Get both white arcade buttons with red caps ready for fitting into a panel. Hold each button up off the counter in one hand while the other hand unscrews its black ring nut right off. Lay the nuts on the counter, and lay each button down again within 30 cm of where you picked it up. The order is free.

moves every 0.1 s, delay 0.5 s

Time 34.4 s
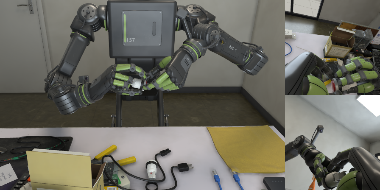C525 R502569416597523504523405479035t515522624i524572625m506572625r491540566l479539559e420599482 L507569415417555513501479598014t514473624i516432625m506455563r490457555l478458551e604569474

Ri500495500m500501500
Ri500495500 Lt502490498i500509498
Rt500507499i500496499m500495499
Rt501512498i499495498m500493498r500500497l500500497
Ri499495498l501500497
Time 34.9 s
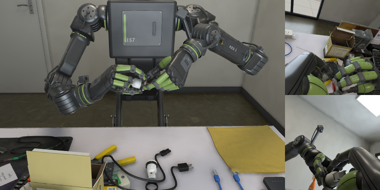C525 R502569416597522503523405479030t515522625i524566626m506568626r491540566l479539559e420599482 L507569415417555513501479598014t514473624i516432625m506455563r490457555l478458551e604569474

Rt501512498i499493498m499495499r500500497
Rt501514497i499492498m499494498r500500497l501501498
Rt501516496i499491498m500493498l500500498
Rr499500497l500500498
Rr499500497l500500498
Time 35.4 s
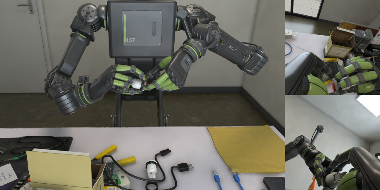C525 R502569416597522503523405479027t515524624i524564626m507567625r491540563l479539557e420599482 L507569415417555513501479598014t515473624i515432625m506455563r490457555l478458551e604569474

Rm499492497l500501498
hold
Ri498491497r500501498l500501498
hold
Lt501495499i501505499
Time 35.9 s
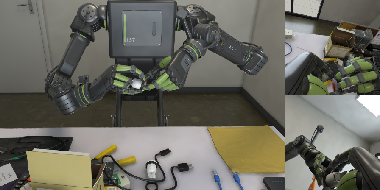C525 R502569416597522503523405479026t515524624i524564626m507567625r490540559l479540554e420599482 L507569415417555513501479598014t515473624i515432625m506455563r490457555l478458551e604569474

Rr500502499l500501499 Lt500501500i500501500
Lt500502500i500498500
Lt500504500i500496500
Lt500504500i500496500
Lt500505500m500500502r500501501l500501501
Li500499500m500501505r500503503
R500499501 Lm500502507r500501505l501502505
Lm500501507r500501504l501501504
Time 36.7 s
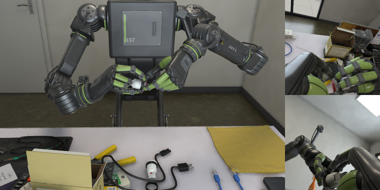C525 R502569416597523504523405479026t515524624i524564626m506566625r490542556l478542551e420599482 L507569415417555513501479598017t515475624i515430625m506455563r490457555l478458551e604569474

Lm500500505r500500507
Lm500500504r500501505l500500502
Lm500500502r500500504
Ll500500502
hold
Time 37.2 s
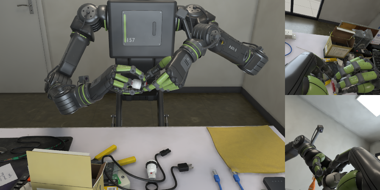C525 R502569416597523503523405479026t515524624i524564626m506566625r490542556l478542551e420599482 L507569415417555513501479598023t515480624i515427625m506457569r490459559l478460554e604569474

Ll500500502
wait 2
L500501502500499504500l501500501
L500502502500498509500
L501504502500497513500
L501505502501496515500
L501504502501497513500
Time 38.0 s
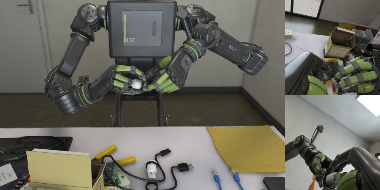C525 R502569416597523504523405479026t515524624i524564626m506566625r490542556l478542551e420599482 L507569415417555513501479598023t515480624i515427625m507457574r490460566l478461559e604569474

L500502502500498509500e504509510
hold
hold
Rt500516496i499492498m500493498r500501500 L500499501500500501500
hold
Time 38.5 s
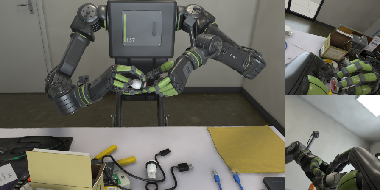C525 R502569416597523504523405479026t515524624i524564626m506566625r490542556l478542551e420599482 L507570415408537509500478598023t515480624i515427625m507457574r490460566l479461560e606577481

hold
Lt500495500i500504500
hold
Lt500495500i500504500
L499499501t500496500i500499500
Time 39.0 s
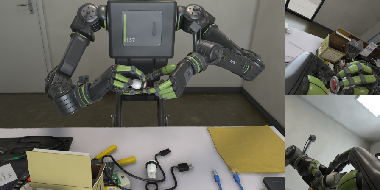C525 R502569416597523503523405479026t515524624i524564626m506566625r490543556l478542551e420599482 L507571415405531507501478598023t515480624i515427625m507457574r490460566l479461560e607578482

Lt500496500
Lt500496499i501506499
Lt501487496i502516497m500500498r500500498l500500498
Lt502478492i503524493m500500497r500500497
L500499501t502476492i503524493m500500497l500500497
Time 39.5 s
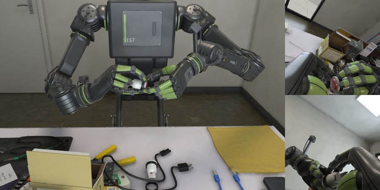C525 R502569416597523504523405479026t514524624i524564626m506567625r490543556l478542551e420599482 L508571415405531507500479598017t515475624i515429625m507457574r490460566l479461560e607578482

Lt503476492i504524492m500500497r500500497
Rt503516496m500492497 Lm500500497r500500497l501499498
Lm500500497r500500497l501499498
Lm500500497r500500497l500499498
hold
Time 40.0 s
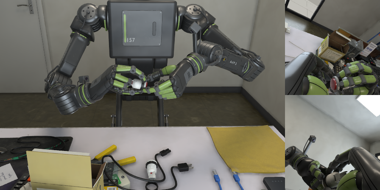C525 R502569416597523503523405479026t514524624i524564626m506567625r490543556l478542551e420599482 L507571415405531507501479598013t515472624i515431625m507457571r490460564l479461558e607578482

Lm500500497r500499497l500500498
hold
Lm500499498l500499498
Lr499499499
hold
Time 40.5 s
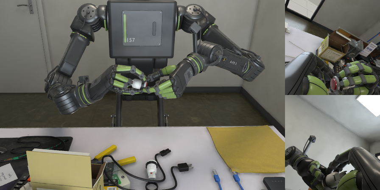C525 R502569416597523503523405479026t515524624i524564626m506567625r490543556l478542551e420599482 L507571415405531507501478598013t515472624i516431625m507457566r490460559l479459554e607578482

Rt502512498i499494498m500494498 Lm500499499r499499499l500500499
Rt501504499i500498499m500498499
Rt500499500i500501500m500501500
Rt500497500i500503500m500503500
Rt500495500i500505500m500505500
Rt500493500i500511500m500508500r500498503l501498502
Rt500497500i500509500m500506500r500497504l500499503
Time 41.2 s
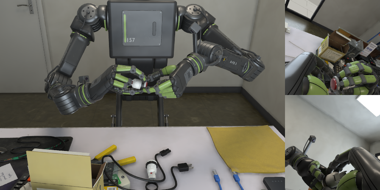C525 R502569416597522503523405479026t515524624i524564626m506567625r490543556l478542551e420599482 L507571415405531507501478598014t515472624i516431625m507455563r490458556l478458551e607578482

Ri500505500m500503500r500500505l501498506
Rr500499504l500499503
Rr500500502l501498503
Rt500501500r500500502l501499503
R499499500501500500500r500500502 L500499501499500500500
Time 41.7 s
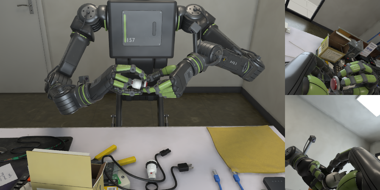C525 R502569416597523504523405479041t515517624i524573626m507574625r490542558l478541552e420599482 L507571415405531507501479598014t515472624i516431625m507455563r490458556l478458551e607578482

R499500500502501500500r500500502 L500499501497499500500
R499500500507502500500r500500502 L500499502493498500500
R498500501512503500500l500500501 L499499503488497499500
R498500501517504500500r500499501 L499499503483496499500
R498500501519504500500 L499498503481496500500
